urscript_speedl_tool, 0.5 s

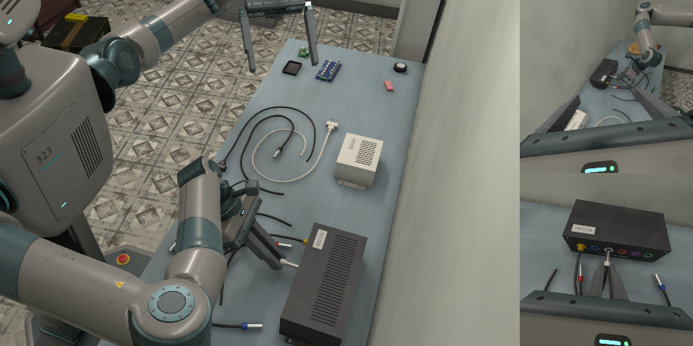R 37 846 531, 59 77 -22, -35 0 -94, 13. L 52 555 850, 15 60 -78, -98 0 -19, 128. Base. Camera 1684, 0 73 68, 100 0 0

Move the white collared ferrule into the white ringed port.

speedl(in_tool([0.007, 0.000, 0.006, 0.00, 0.00, 0.00]), a=5) # right
rq_move(255) # right
speedl(in_tool([0.000, 0.000, 0.000, 0.00, 0.00, 0.00]), a=5) # left
rq_move(0) # left
set_base([0.000, 0.000, 0.000])
